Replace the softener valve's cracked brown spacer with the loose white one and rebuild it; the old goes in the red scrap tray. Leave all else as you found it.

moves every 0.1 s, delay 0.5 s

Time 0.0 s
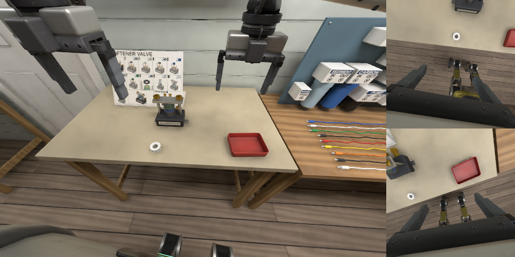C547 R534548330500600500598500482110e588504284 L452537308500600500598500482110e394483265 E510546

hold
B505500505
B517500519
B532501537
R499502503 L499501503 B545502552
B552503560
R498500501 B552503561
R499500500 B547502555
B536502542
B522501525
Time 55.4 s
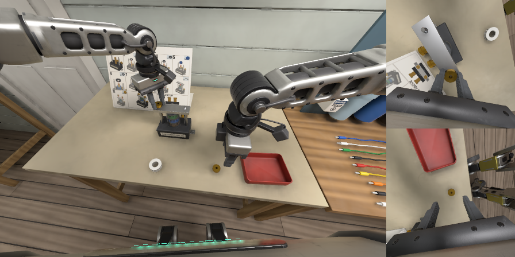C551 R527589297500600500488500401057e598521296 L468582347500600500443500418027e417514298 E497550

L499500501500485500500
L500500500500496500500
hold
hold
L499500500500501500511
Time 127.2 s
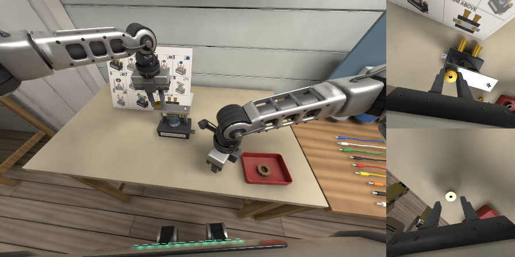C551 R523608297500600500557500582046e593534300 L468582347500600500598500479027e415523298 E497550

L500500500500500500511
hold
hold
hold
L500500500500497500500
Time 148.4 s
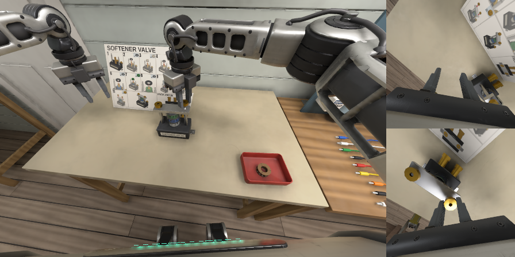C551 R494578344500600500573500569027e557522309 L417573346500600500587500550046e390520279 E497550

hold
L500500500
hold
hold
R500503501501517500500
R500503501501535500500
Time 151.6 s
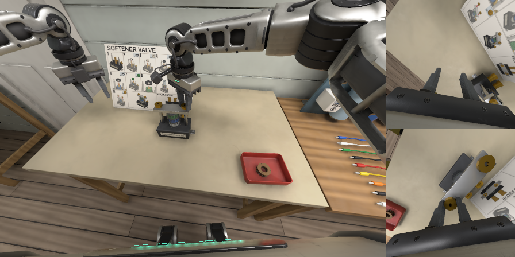C551 R494582344500600500448500585027e555514308 L417573346500600500587500550046e390520279 E497550

R500503500500502500500
hold
R500503500500500500511
hold
hold
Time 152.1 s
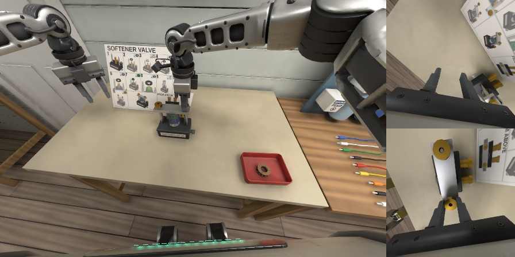C551 R494582344500600500505500600027e554511307 L417573346500600500587500550046e390520279 E497550

hold
R500500500500498500500
R500500500500484500500
R500500500500468500500
R500499500500455500500
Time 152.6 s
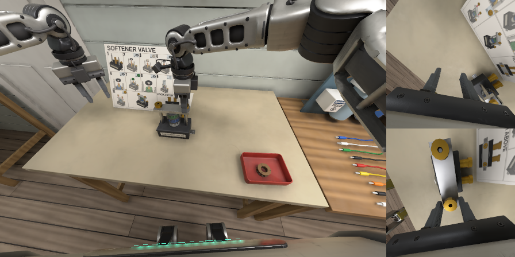C551 R494583344500600500505500600038e554511307 L417573346500600500587500550046e390520279 E497550

R500499500500446500500
R500500500500442500500
R500500500500441500500
R500500500500441500500
R500500500500441500500
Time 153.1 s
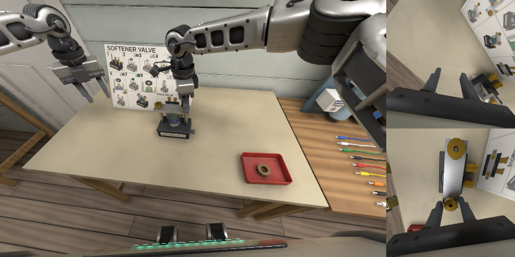C551 R494583343500600500463500593038e554513307 L417573346500600500587500550046e390520279 E497550

R500500500500440500500
R500500500500440500500
R500500500500441500500
R500500501500441500500
R500500500500441500500
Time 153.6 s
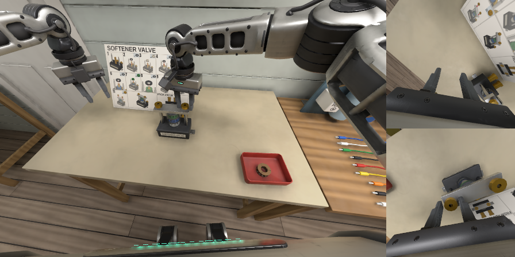C551 R494583343500600500400500508038e556516308 L417573346500600500587500550046e390520279 E497550

R501500500500441500500
R501499500500441500500
R500500500499441500500e499501500
R499500500500441500500
R499499500500441500500
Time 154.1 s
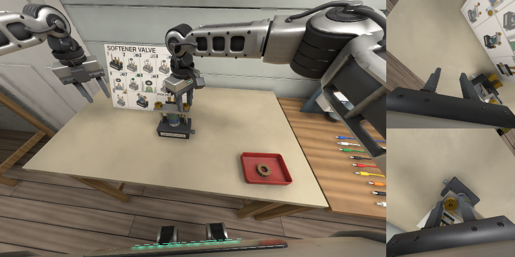C551 R494583344500600500449500414038e557520309 L417573346500600500587500550046e390520279 E497550

R500499500500441500500
R500500500500441500500
R500500500500441500500
R500500500500441500500
R500500500500441500500
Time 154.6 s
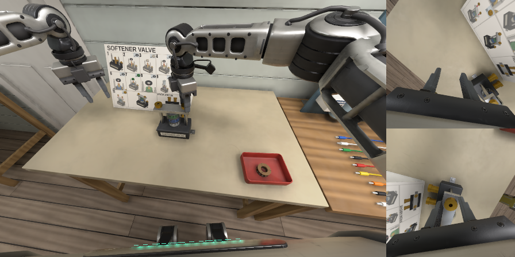C551 R494582344500600500555500417038e557521309 L417573346500600500587500550046e390520279 E497550

R500500500500442500500
R500500500500449500500
R500500500500460499462
R500500500500478499500
R501500500500493500500
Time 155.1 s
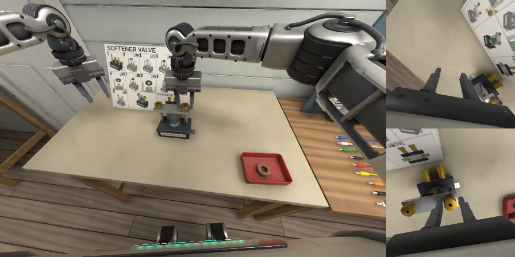C551 R494582344500600500599500513038e557523309 L417573346500600500587500550046e390520279 E497550

hold
R501500500500503500500
R501500500500518500500
R501500500500534500500
R501500500500548500500e499494500
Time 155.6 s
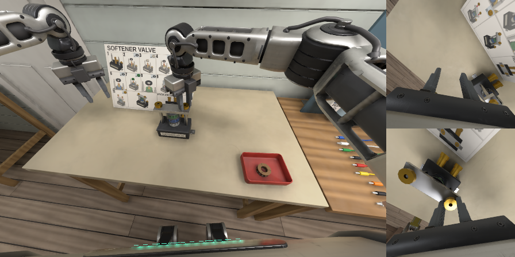C551 R494582343500600500574500567027e557524309 L417573346500600500587500550046e390520279 E497550

R501500500500556500500
R501500500500559500500
R501500500500560500500
R501500500500561500500
R501500500500561500500
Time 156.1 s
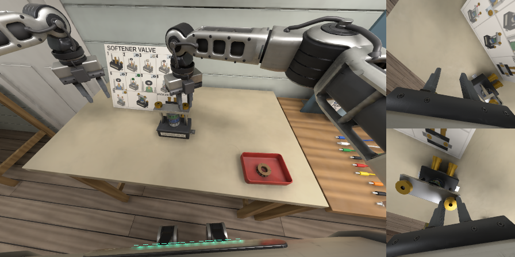C551 R494582343500600500596500528027e557523309 L417573346500600500587500550046e390520279 E497550

R501500500500560500500
R501500500500560500500
R501500500500560500500
R501500500500560500500
R501500500500560499500e497492499
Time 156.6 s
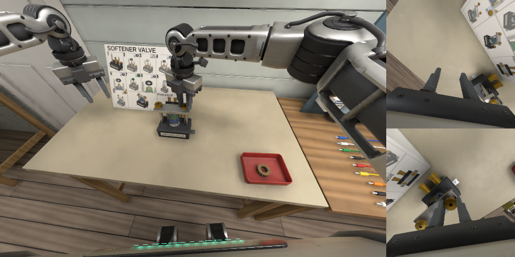C551 R494582343500600500567500426027e557522309 L417573346500600500587500550046e390520279 E497550

R501500500500560499500
R501500500500560500500
R501500500500560500500
R501500500500560499500
R501500500500559500500
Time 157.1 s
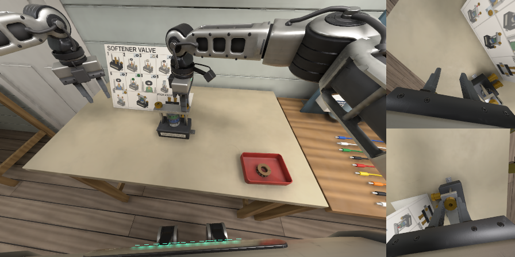C551 R494582343500600500463500407027e557519309 L417573346500600500587500550046e390520279 E497550

R501500500500559500500
R501500500500559499500
R501500500500559500500
R500500500500560500500e497491498
R500500500500560499500
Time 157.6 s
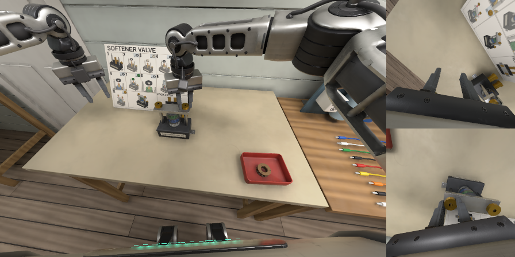C551 R494582344500600500400500494027e556517308 L417573346500600500587500550046e390520279 E497550

R500500500500558500500
R501500500500551500500
R501500500500542500500
R500500500500525500500
hold
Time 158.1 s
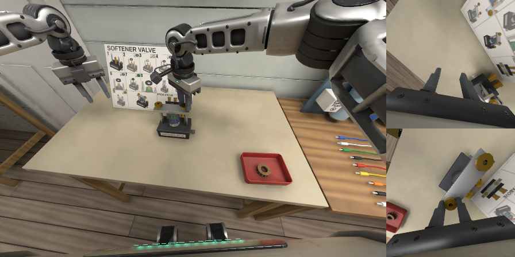C551 R494582344500600500451500587027e555513307 L417573346500600500587500550046e390520279 E497550

hold
hold
R500500500500500500511
hold
hold
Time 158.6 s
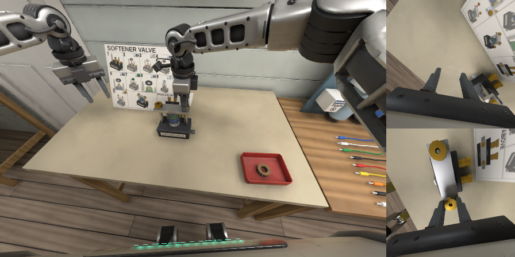C551 R494582344500600500511500599027e554511307 L417573346500600500587500550046e390520279 E497550

hold
R500500500500491500500
R500500500500476500500
R500500500500461500500
R500500500500450500500
R501500500500443500500
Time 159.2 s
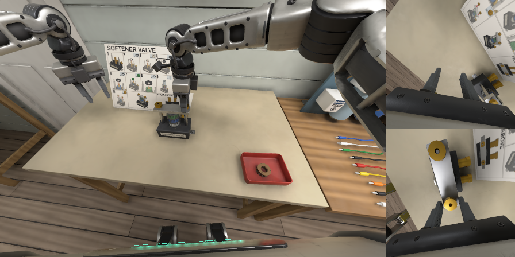C551 R494582344500600500511500599038e554511307 L417573346500600500587500550046e390520279 E497550

R500500500500441500500
R500500500500441500500
R500500500500441499500
R500500500500441500500
R500501500500441500500
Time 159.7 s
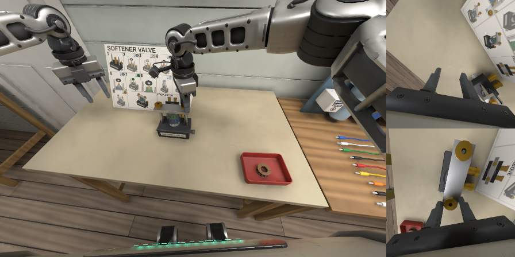C551 R494582344500600500449500586038e555514308 L417573346500600500587500550046e390520279 E497550

R500500500500441500500
R500500500500441500500
R500500500500441500500e501501500
R500500500500440500500
R500500500500440500500
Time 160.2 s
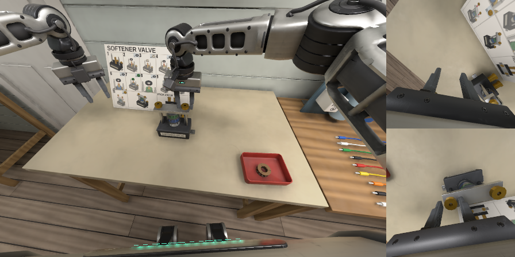C551 R494582344500600500400500491038e556518308 L417573346500600500587500550046e390520279 E497550

R500501500500441500500
R500500500500441500500
R500500500500441500500
R500500500500441500500
R500500500499441500500
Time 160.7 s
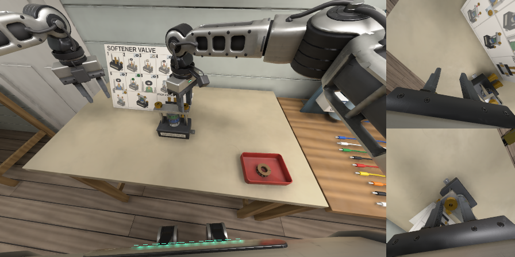C551 R494582344500600500465500406038e557520309 L417573346500600500587500550046e390520279 E497550

R500500500500441500500
R500500500500441500500
R500500500500441500500
R499500500500441500500
R500500500500445500500
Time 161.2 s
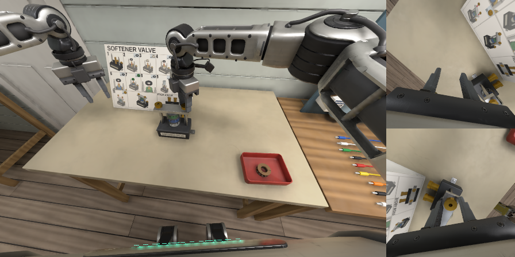C551 R494583343500600500569500427038e557522309 L417573346500600500587500550046e390520279 E497550

R500500500500454500500
R500500500500469500462
R500500500500486500500
hold
hold
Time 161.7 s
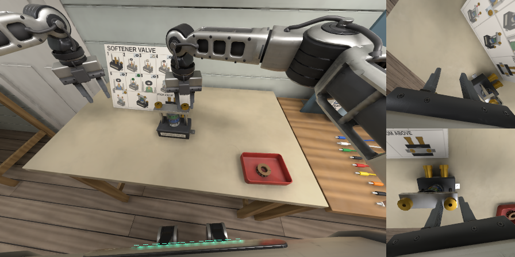C551 R494583344500600500596500529038e557524309 L417573346500600500587500550046e390520279 E497550

R501500500500509499500
R501500500500524499500
R501500500500539500500e500496500
R501500501500551500500
R501500501500557499500
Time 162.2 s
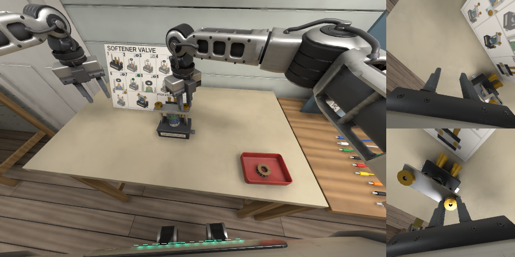C551 R494583343500600500578500563027e558524309 L417573346500600500587500550046e390520279 E497550

R501500501500559499500
R501500500500560499500
R501500500500560499500
R501500500500559499500e499493499
R501500500500559499500
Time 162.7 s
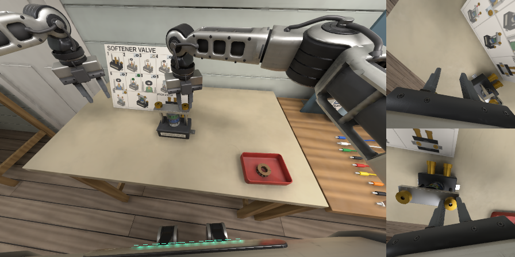C551 R494583344500600500600500503027e557523309 L417573346500600500587500550046e390520279 E497550

R501500500500559500500
R501500500500559500500
R501500500500560499500
R501500500500560500500
R501500500500559500500
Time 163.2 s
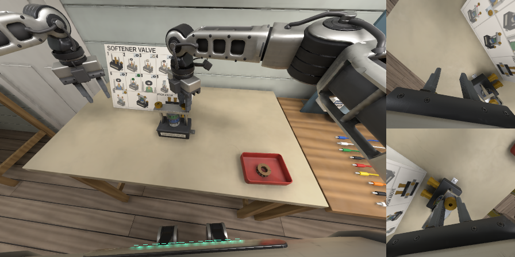C551 R494583343500600500546500411027e557521309 L417573346500600500587500550046e390520279 E497550

R501500500499559500500
R501500500500559500500e498493499
R501500500500559500500
R501500500499560500500
R501500500500560500500
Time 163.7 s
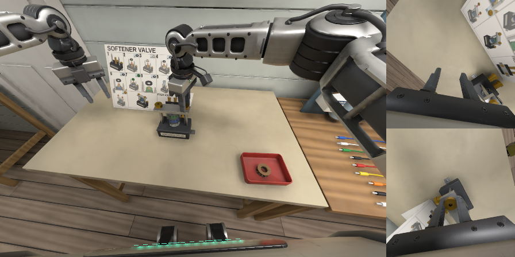C551 R494583344500600500440500420027e557519309 L417573346500600500587500550046e390520279 E497550

R501500500500559500500
R500500500500559500500
R500500500500559500500
R500500500500559500500
R500500500500555500500e497491498
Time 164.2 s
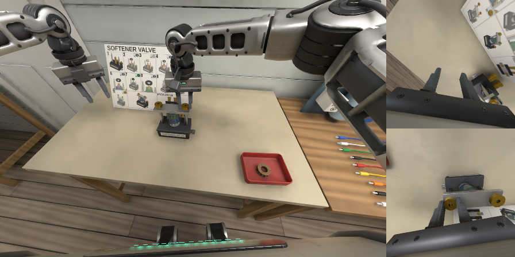C551 R494583344500600500402500519027e556516308 L417573346500600500587500550046e390520279 E497550

R500500500500546500500
R500500500500531500500
R500500500500514500500
hold
hold
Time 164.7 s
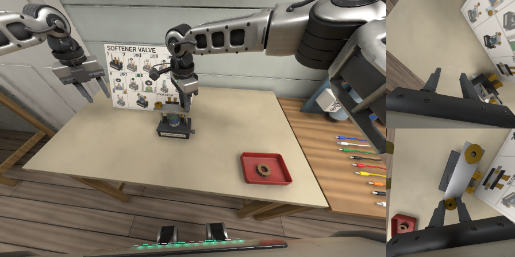C551 R494583344500600500473500596027e555513307 L417573346500600500587500550046e390520279 E497550

R500500500500500500511
hold
R500500500500497500500
R500500500500484500500
R500500500500468500500
